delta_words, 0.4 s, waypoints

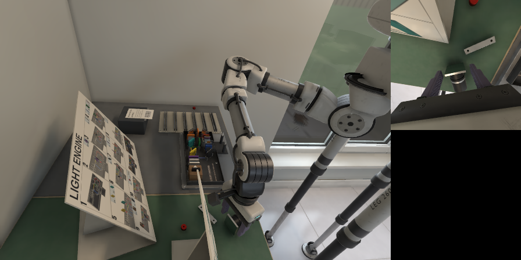R 163 546 307, -1 100 0, -51 0 86, 64. Base. Camera 1389, 6 60 80, 100 -10 0

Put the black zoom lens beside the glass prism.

R down 1 close 40 B500500500
